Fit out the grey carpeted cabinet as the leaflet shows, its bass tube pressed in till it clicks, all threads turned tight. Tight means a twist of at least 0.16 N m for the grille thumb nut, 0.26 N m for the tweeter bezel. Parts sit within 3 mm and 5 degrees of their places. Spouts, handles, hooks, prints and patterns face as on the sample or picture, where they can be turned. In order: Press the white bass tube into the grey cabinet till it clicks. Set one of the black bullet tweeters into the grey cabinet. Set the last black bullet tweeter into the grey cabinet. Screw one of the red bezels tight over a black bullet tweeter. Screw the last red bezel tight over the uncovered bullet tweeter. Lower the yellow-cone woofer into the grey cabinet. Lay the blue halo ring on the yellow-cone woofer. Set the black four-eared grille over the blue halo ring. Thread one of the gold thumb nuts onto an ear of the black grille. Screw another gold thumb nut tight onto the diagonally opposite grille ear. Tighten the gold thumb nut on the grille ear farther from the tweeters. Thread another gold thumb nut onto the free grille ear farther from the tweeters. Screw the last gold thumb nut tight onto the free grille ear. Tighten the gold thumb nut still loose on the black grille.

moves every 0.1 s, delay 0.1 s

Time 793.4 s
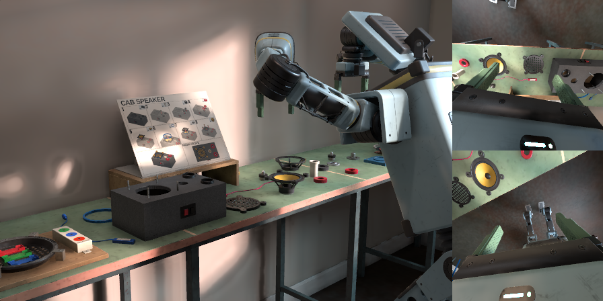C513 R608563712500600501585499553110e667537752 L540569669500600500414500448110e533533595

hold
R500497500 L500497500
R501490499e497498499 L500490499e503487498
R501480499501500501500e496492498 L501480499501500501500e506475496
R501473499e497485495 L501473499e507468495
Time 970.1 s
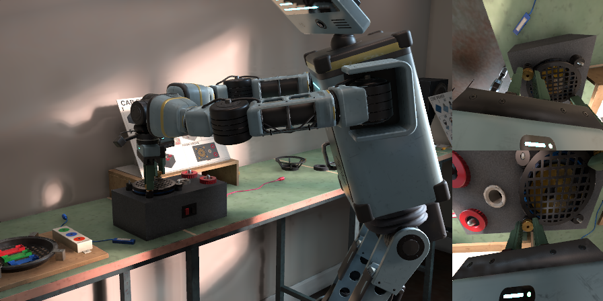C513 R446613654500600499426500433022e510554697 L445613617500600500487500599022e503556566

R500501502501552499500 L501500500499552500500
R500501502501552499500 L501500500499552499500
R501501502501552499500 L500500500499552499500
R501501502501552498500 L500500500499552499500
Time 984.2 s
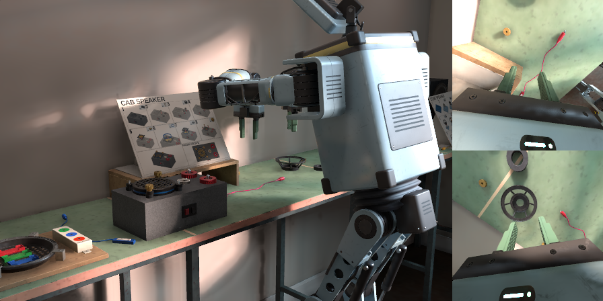C513 R568605799499600501518501402045e646549810 L522605758500600500586500449045e490554688

R516524531500512500500 L488533525500488500500
R520531540500516500500 L484541533500484500500
R523535546499519500500 L482545536500481501500
R524536547500520500500 L483544535501480501500
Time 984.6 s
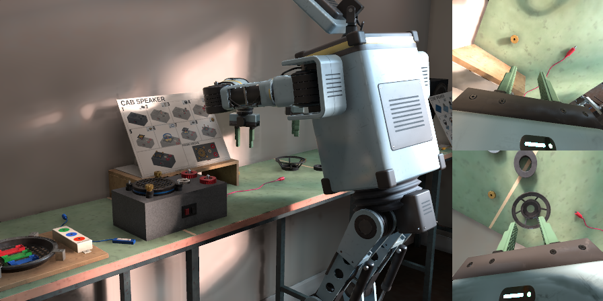C513 R575616813500600500499500400045e654555810 L516620769501600499594499466045e498561697

R524534546500520500500 L487535528501482501500
R522532542500518500500 L490524519501487501500
R517525533500515500500 L495512510501493500500
R511517522501511500500 L498504503501497500500
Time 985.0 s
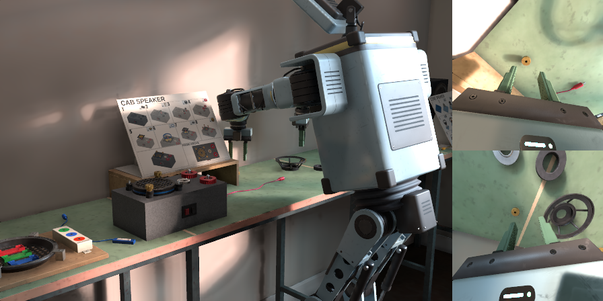C513 R585630832500600500471499404045e657560809 L511633780500600500599500488045e507566704

R505508511
hold
R500500500500500499500
hold
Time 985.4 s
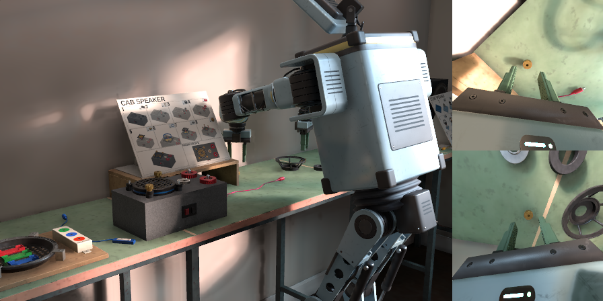C513 R587633836500600500464500407045e657561808 L511633780500600500599500490045e507566704

R500500500500500500500
hold
hold
hold
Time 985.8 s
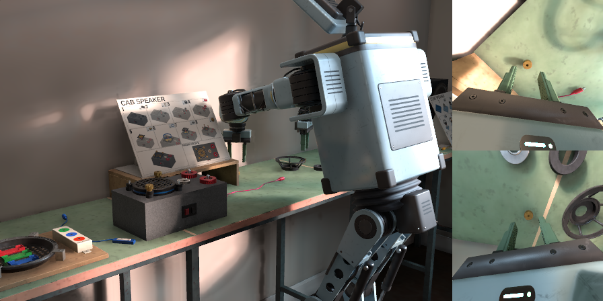C513 R587633836500600500464500407045e657561809 L511633780500600500599500490045e507566704

R498508499500501500500 L500509500500499500500
R497518499500502500500 L500518499500497500500
R498526499500503500500 L500525499500497500500
R499527500e493509498 L499526500500497501500
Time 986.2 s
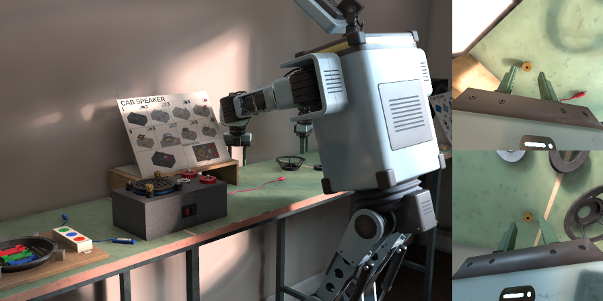C513 R586640836500600500462500408045e655564808 L511640780500600500600500493045e509569704

R500522500500501500500 L500521500
R500513500 L501512500
R500506500 L500506500
hold
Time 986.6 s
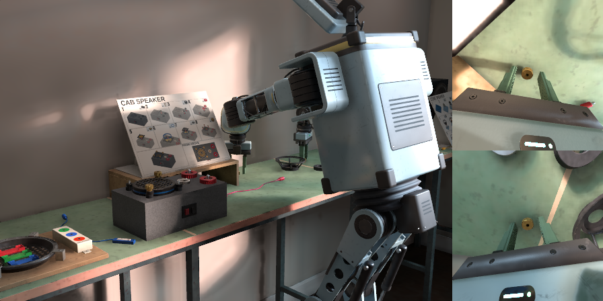C513 R586646836500600500461500408045e654566807 L511646780500600500600500494045e512572705

R500500500
hold
R500500500500500500460 L500500500500500500460
R501500500500500500460 L499500499500500500460
R501500500500500500460 L499500499500500500462
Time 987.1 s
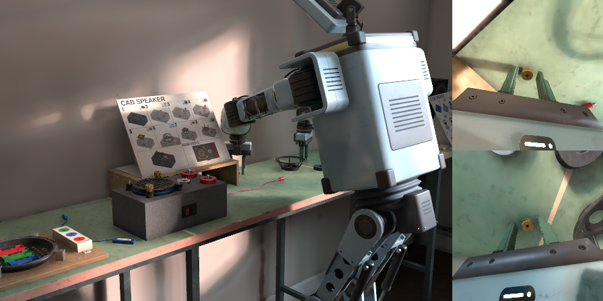C513 R586646836500600500461500408030e654566807 L511646780499600500600501494024e511572705

R501500500500501500469
hold
R500499500500500500500
R500497500 L500498500
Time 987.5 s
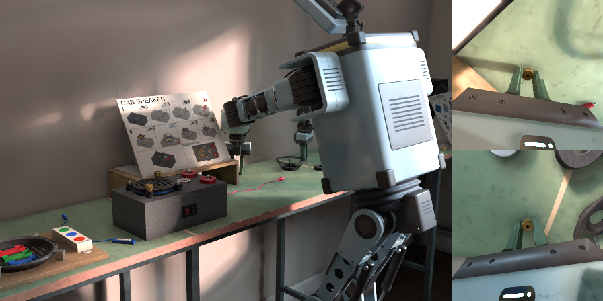C513 R587646836500600500461500408022e654566807 L511646779499600500600501494022e511572705

R500487500500499500500 L500488500500502500500
R500477499500495500500 L501476499500501500500
R499472496500481500500 L507465495500487499500
R500473493500467500500 L516460490500472499500
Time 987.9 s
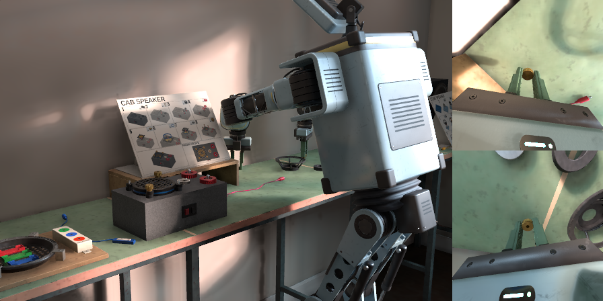C513 R586638835500600500472500404022e656562808 L512637779500600500600500500022e507568703

R499475489500461500500 L526461484500464500500e482493487
R499479487500459500500 L533465479500461500500
R500481484500457500500 L528467473500459499500
R498480482500456500500e506488501 L518464469499457499500
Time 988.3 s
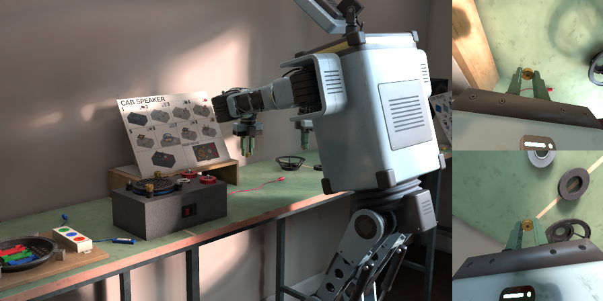C513 R586629830500600501532501405022e659558809 L523621770499600501585500553022e499566696

R498481480500454500500e504488501 L505466468499455499500
R498481480499453500500e504490501 L494470471500454499500
R499483480499453500500e504492501 L485474474499454499500
R499483479500453500500e503492501 L481476476499454499500
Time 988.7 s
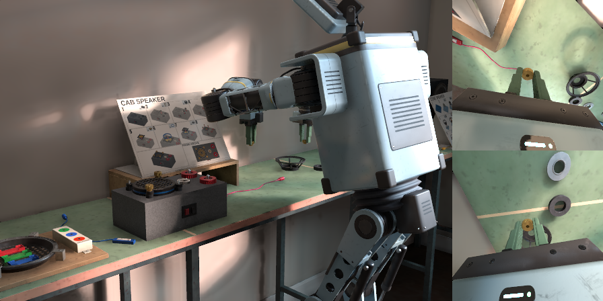C513 R586621821500600500585500448022e661554809 L522608757500600500533500594022e491563687

R498482479500453500500 L479477479500456500500e485489479
R498483479500453500500 L479480480500458500500e485480479
R498483479500453500500 L482484484499465500500e487479483
R499484478500454500500 L487490489499475499500e492488488
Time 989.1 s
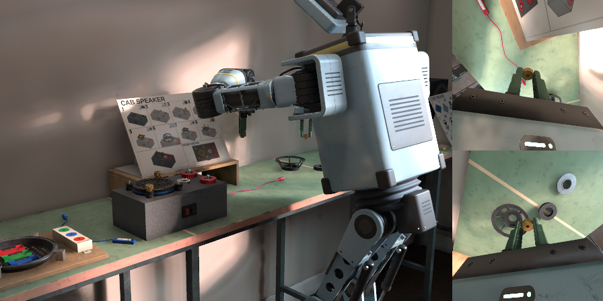C513 R585613812500600500599500515022e662550809 L514599749500600500474500597022e485556678

R499483479500453500500 L493495495500485500500
R498481479500453500500 L498496499500494500500
R498483478500453500500
R498483479500454500500 L500501500
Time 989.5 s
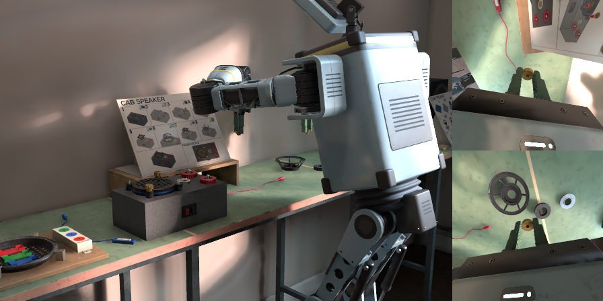C513 R584606803500600500566500575022e662547810 L512598747500600500461501592022e484555677

R499483480500454500500
R499484480500456500500
R499487483500464500500e496492501
R499491487500473500500e495492500
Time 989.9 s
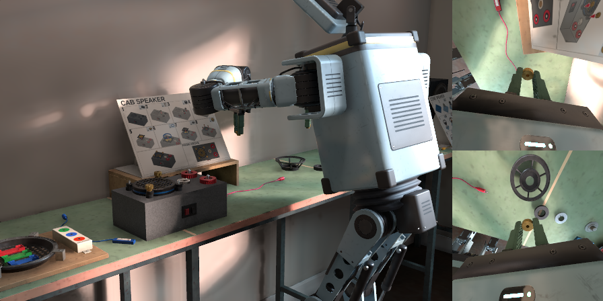C513 R584599795500600500510500600022e660545810 L512598747500600500461500592022e484556677

R499494493500484500500
R499497498500493500500
R500501500
hold
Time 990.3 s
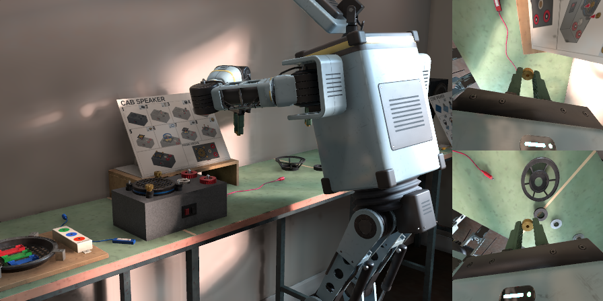C513 R583598793500600500495500600022e659544810 L512598747500600500461501592022e484556677

L500499500
B500502502
B501505506
B503509511
B504514516
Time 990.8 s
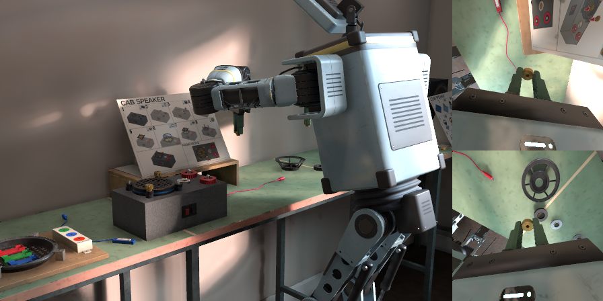C513 R581598792500600500494500600022e655543810 L510598746500600500460500592022e482555674

B505519521
B506523525
B507526529
B508530533
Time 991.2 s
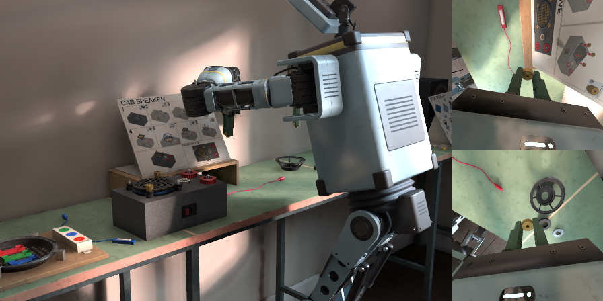C513 R566598785500600500487500599022e637543808 L498598735500600500454500589022e474555660

B508533536
B508535538
B509536541
B509537543
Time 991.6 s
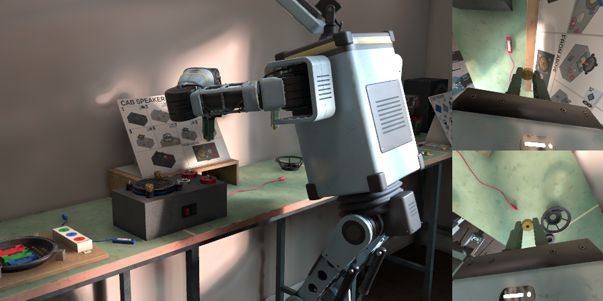C513 R541598772500600500477500597022e609543802 L479598714501600500445501584022e464556637

B509538543
B509538542
B510538542
B509537541
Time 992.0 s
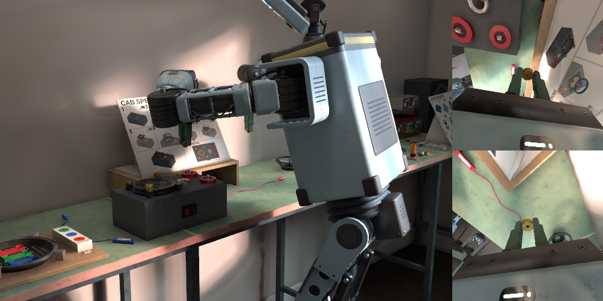C513 R515598754500600500464500593022e578543792 L461598689501600500435500576022e456556610

B509535539
B508533537
B507530534
R501500500 B507527531
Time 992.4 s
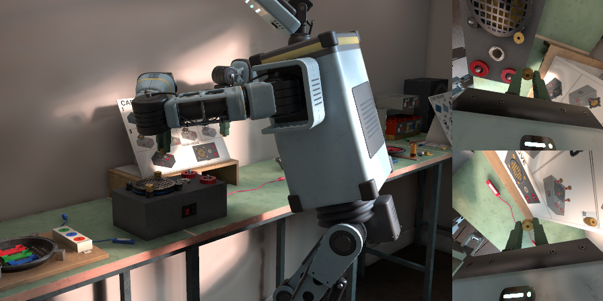C513 R493598735500600500454500589022e552543781 L447598663501600500426500568022e452556585

B506524526
B505520522
B504516518
B503511513
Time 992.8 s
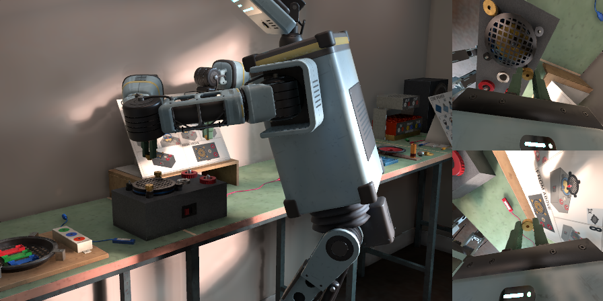C513 R480598720500600500447500585022e537543772 L440598646501600500421500562022e450556570

B502506507
hold
hold
hold
